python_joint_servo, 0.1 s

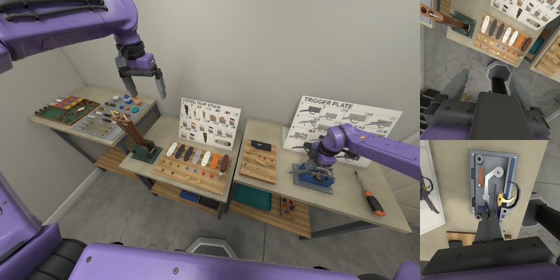R joints 127 64 31 96 83 77 87, 493 -417 954, 0 0 -100, -100 -4 0, 4. L joints 151 25 28 76 0 -106 52, 545 263 1257, 0 0 -100, 0 -100 0, 94. Torso joints 818. Base. Camera 127 7 1529, 64 6 -77, 9 -100 0
right.servo_j([2.220, 1.113, 0.545, 1.676, 1.445, 1.339, 1.514])
right.gripper.move(0.004)
left.servo_j([2.643, 0.430, 0.494, 1.328, 0.000, -1.842, 0.907])
left.gripper.move(0.094)
torso.move(0.818)
base.move(0.000, 0.000, 0.000)

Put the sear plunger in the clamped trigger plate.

right.servo_j([2.223, 1.120, 0.544, 1.682, 1.439, 1.332, 1.519])
right.gripper.move(0.019)
left.servo_j([2.642, 0.430, 0.494, 1.327, 0.000, -1.843, 0.907])
